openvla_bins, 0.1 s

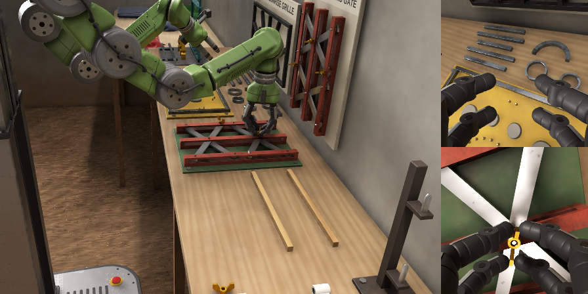R 115 -52 1276, -5 89 46, 99 8 -6, 4, tips 18 -8 145, 18 12 145, -18 7 146, -18 -13 146. L -41 -345 1528, 44 31 84, 54 66 -52, 36, tips 18 26 147, 18 -26 147, -18 -26 147, -18 26 146. Base. Camera 1447, 5 -88 -46

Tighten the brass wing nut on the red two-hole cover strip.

129 128 128 129 104 116 49 128 122 128 128 135 128 128 135 128 128 122 128 128 128 128 128 128 128 73 128 128 128 128 128 128 128 128 128 128 128 128 128 128 128
